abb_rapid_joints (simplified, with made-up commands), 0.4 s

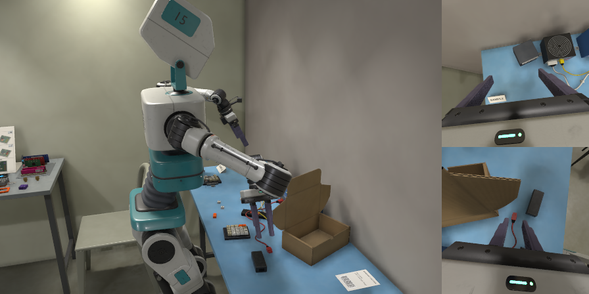R joints 66 42 -99 123 -122 106 172, 317 -260 56, 2 -45 -89, -100 -5 1, 38. L joints 77 90 -80 131 -110 67 44, 426 370 209, 46 -1 -89, -2 -100 0, 128. Torso joints 349. Base. Camera -100 -1320 784, 22 92 -33, 97 -25 -2
T_ROB_R: MoveAbsJ [66.0,42.0,-99.2,123.1,-122.4,106.1,172.2], v10, fine, tool0;
T_ROB_R: g_MoveTo 38.0;
T_ROB_L: MoveAbsJ [77.3,90.4,-80.4,131.0,-110.5,67.3,43.7], v10, fine, tool0;
T_ROB_L: g_MoveTo 127.7;
Set_torso [348.8];
Set_base [0.0,0.0,0.0];

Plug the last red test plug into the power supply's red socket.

T_ROB_R: MoveAbsJ [65.3,42.2,-99.9,122.2,-123.7,105.4,172.4], v30, fine, tool0;
T_ROB_L: MoveAbsJ [77.3,90.3,-80.4,131.0,-110.4,67.4,43.7], v10, fine, tool0;
T_ROB_L: g_MoveTo 128.0;
Set_base [-0.1,0.0,0.0];
